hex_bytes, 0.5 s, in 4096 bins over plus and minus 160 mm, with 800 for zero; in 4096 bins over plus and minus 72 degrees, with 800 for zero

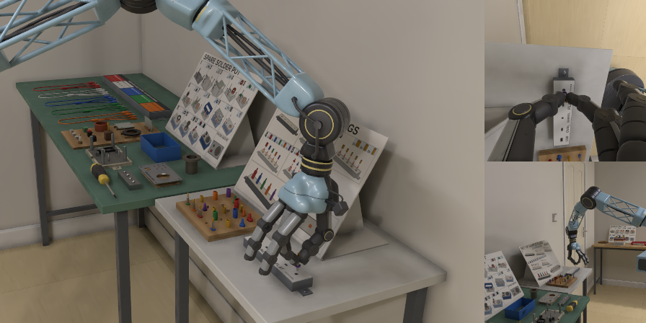R 134 609 1090, -12 99 -7, -88 -13 -45, 0, tips 0 -11 174, 30 94 176, 0 10 177, -30 94 176. Camera 676, 1 36 93, 100 -3 0

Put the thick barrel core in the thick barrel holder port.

7E77F78757F880F802FFF800800800800800800800800800800800800
